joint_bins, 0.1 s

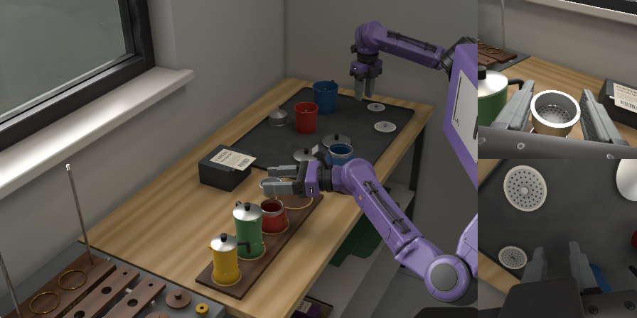R joints 133 132 62 120 -61 -136 -78, 269 -560 109, 2 -2 -100, 87 50 1, 32. L joints 32 23 120 109 -51 69 50, 587 6 152, 97 -18 -14, -18 -98 0, 59. Torso joints 696. Camera 592 1180 940, 5 -85 -52, -100 -3 -5

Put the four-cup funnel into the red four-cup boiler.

126 130 130 113 120 136 115 86 128 128 128 128 128 128 128 134 128
